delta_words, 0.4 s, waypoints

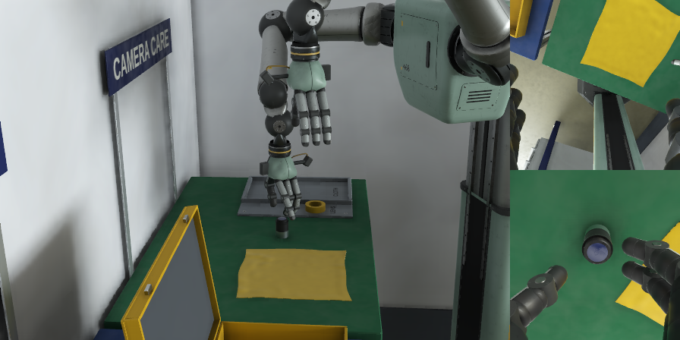R 50 701 1742, -1 100 1, 48 2 -88, 49, tips 0 -35 145, 23 32 147, 0 32 147, -23 102 129. L 97 391 1404, 0 100 0, -23 0 97, 126, tips 0 76 145, 23 -74 147, 0 -74 147, -23 -74 147. Base. Camera 792, -1 32 95, 100 2 0

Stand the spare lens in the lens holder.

R down 47 near 3 tipaway 0 close 4t500502500i500499500m500499500r500501500 L right 0 tipaway 0
